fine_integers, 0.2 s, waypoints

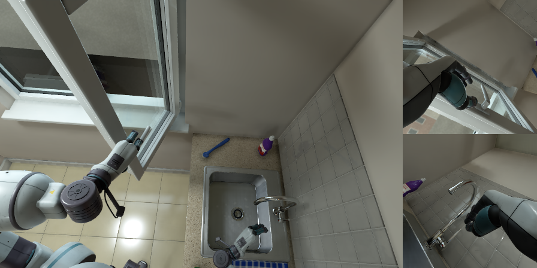R 623 -466 347, 69 -60 -40, 50 -1 87, 0, tips 20 50 152, 31 65 155, 5 64 154. L 529 162 827, 47 38 -79, -88 14 -46, 42, tips 22 -27 154, 30 -89 155, 6 -89 154. Camera 343 -168 1541, 45 17 -88, 47 -88 7
62277,-46582,34726,16658,11128,3415,0,2044,5025,15244,3084,6472,15505,544,6354,15388,52905,16184,82734,-17229,17996,-751,4225,2158,-2663,15365,2969,-8931,15463,578,-8925,15448

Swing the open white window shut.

62249,-46554,34750,16656,11124,3413,0,2135,5142,15224,3068,6313,15455,541,6383,15400,52860,16218,82757,-17229,17992,-754,4184,2179,-2664,15371,2964,-8917,15506,584,-8885,15496
